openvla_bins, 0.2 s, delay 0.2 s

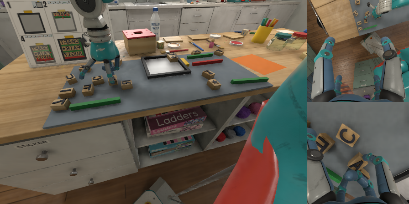R -154 -94 421, 0 71 70, 96 -19 19, 68, tips 0 -98 105, 24 0 125, 0 -17 79, -25 0 125. L -321 -316 -58, 0 71 70, 74 -47 47, 126, tips 0 73 123, 73 0 123, 0 -73 123, -73 0 123. Base. Head -42 45. Camera 275, 0 -71 -71

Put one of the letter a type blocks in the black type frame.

144 118 133 130 145 145 137 128 128 128 128 128 128 128 128 128 128 128 128 128 128 128 128 128 128 255 128 128 128 128 128 128 128 128 128 128 128 128 128 128 128 128 128
